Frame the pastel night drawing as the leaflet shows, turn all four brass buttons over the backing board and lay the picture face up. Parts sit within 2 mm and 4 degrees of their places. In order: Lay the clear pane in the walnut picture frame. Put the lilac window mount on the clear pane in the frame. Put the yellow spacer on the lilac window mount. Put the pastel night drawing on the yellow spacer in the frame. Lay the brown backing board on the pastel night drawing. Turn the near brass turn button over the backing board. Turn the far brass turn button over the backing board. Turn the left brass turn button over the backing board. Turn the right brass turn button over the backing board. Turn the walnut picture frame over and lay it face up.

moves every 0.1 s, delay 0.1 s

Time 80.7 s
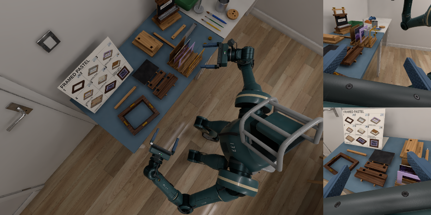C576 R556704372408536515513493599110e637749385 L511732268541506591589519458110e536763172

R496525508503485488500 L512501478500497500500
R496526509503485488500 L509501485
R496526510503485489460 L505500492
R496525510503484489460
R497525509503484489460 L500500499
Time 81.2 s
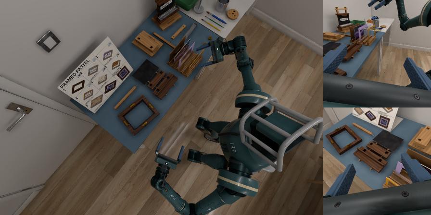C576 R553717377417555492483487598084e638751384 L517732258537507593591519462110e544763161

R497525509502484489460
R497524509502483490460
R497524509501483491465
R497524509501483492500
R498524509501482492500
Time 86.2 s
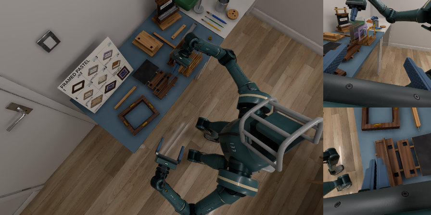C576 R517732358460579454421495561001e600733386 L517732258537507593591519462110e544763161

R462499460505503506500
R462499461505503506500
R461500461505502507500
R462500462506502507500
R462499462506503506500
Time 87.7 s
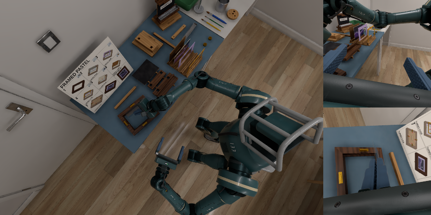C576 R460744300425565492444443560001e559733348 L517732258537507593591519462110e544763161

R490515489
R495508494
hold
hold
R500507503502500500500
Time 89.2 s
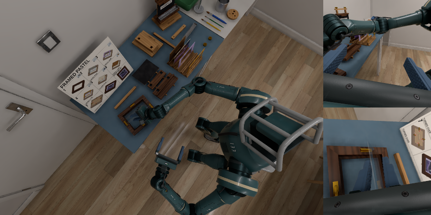C576 R455760298421562498449437558021e558740343 L517732258537507593591519462110e544763161

R507513493
R509519490
R510522489
R509524490
R508524491
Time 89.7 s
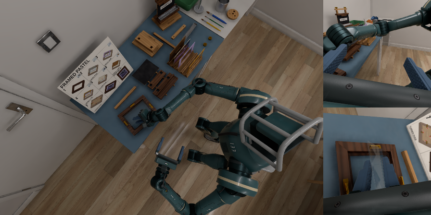C576 R458767294421562498449437558021e559744343 L517732258537507593591519462110e544763161

R508520492
R508512491
R508504492
R507502492
R504501496500500499500
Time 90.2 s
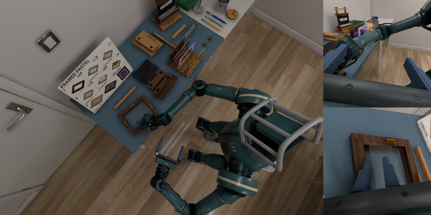C576 R462775290421562498449436558021e561749342 L517732258537507593591519462110e544763161

hold
hold
hold
R501491500
R504482502
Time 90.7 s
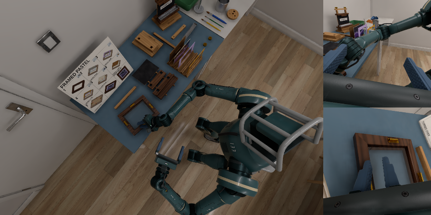C576 R463775289422562498448437558021e561749342 L517732258537507593591519462110e544763161

R511478512498499499500
R519479524497498497500
R524483536495498496500
R528487541494498495500
R530490546494498494500
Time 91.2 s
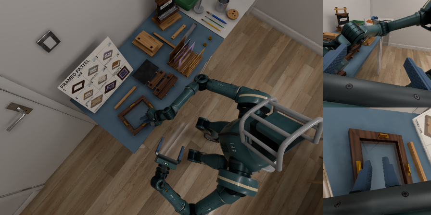C576 R470766297424565494445441559021e565746353 L517732258537507593591519462110e544763161

R530491546494497494500
R530491547494497494500e536497536
R529490545494497494500
R529490546494497494500
R530490546494498494500
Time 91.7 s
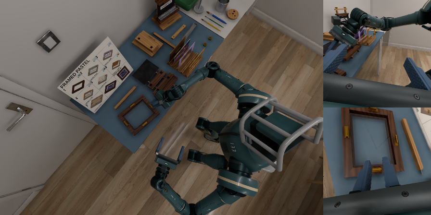C576 R486761321431571483437454562021e583744373 L517732258537507593591519462110e544763161

R530490546494498494500
R529489545494498494500
R529490546494498494500
R529490546495497493500
R529490546495497493500
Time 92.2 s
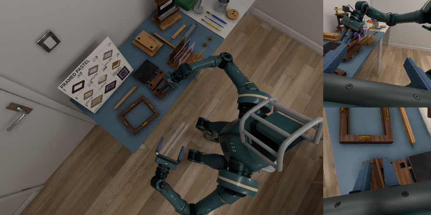C576 R502755345440575472430468564021e602739385 L517732258537507593591519462110e544763161

R529490546495498494500
R530490547495498493500
R530490546495498493500
R529490545494498493500
R530489546494498493500
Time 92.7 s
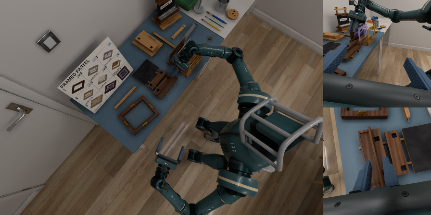C576 R517750369451578461424483562021e615733390 L517732258537507593591519462110e544763161

R529489546495498493500
R529490546496498494500
R527495542496498495500
R524499536497499496500
R517502527
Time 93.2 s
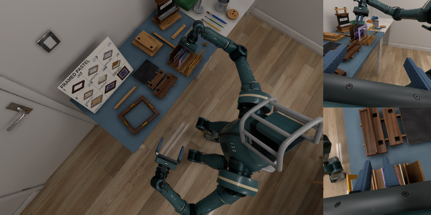C576 R533745392461578452420497560021e619729391 L517732258537507593591519462110e544763161

R511504518
R505503509
hold
hold
R500501500
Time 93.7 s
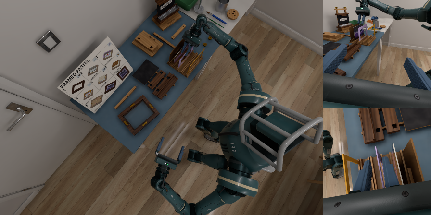C576 R538746401462579451420500560021e619728391 L517732258537507593591519462110e544763161

hold
R500505500
R500510500501499500500
R500515500
R500517500
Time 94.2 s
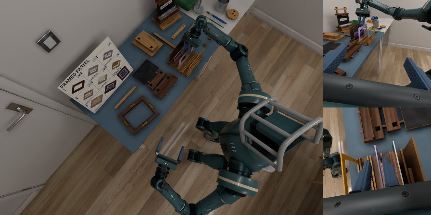C576 R538748401463579451420499559021e620729391 L517732258537507593591519462110e544763161

R500515500
R500511500
R500506500
hold
hold
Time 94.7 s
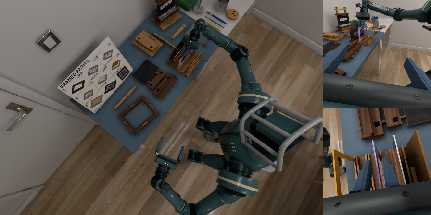C576 R538754401463579451420499559021e621731391 L517732258537507593591519462110e544763161

R500500500500500500496
hold
R500500500500500500496
hold
R500500500500500500496
hold
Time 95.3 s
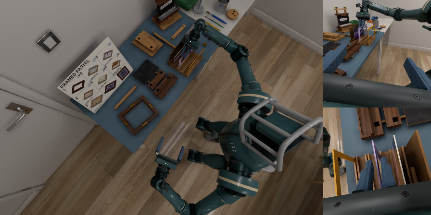C576 R538754401463579451420499559015e621731391 L517732258537507593591519462110e544763161

R500500500500500500497
hold
R500500500500500500497
hold
hold
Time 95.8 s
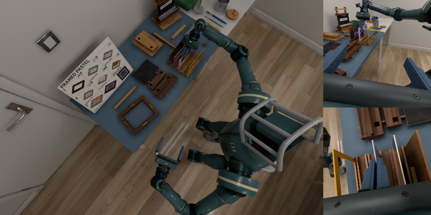C576 R538754401463579451420499559002e621731391 L517732258537507593591519462110e544763161

hold
R500490500
R500480500
R499469500
R498463498
R492460491501500501500
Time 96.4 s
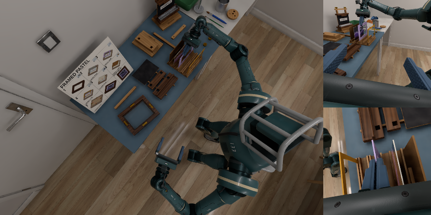C576 R538747401463579451420499559001e619729391 L517732258537507593591519462110e544763161

R485463482502501502500
R476475470503501503500
R469488461503502504500
R465497456503502504500
R464500454503502504500
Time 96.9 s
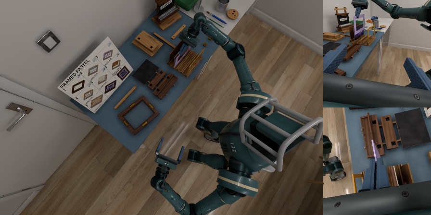C576 R529732389459579455421493561001e612726390 L517732258537507593591519462110e544763161

R464500453504501505500
R465500454504501505500
R465500455503502505500
R464500455503502505500
R465500455504502505500
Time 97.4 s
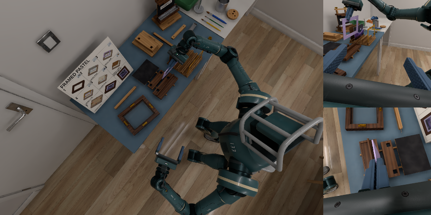C576 R510732365452579462424483563001e601728387 L517732258537507593591519462110e544763161

R464499454504502505500
R464499454504502505500e469497484
R465499455504501504500e467494481
R465499455504501504500
R464500454504502505500
